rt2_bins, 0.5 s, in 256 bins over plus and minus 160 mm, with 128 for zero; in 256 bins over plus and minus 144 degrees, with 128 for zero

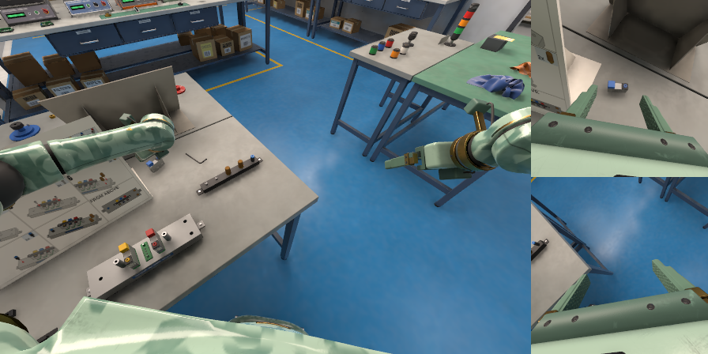R 511 -297 241, 54 12 -83, 20 -98 -1, 110. L 563 465 122, 34 60 -73, 87 -50 -1, 76. Base. Camera 136 11 601, 61 9 -78, 15 -99 0

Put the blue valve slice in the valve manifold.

0 128 128 128 128 128 128 0 143 154 107 129 128 133 80 128 128 128
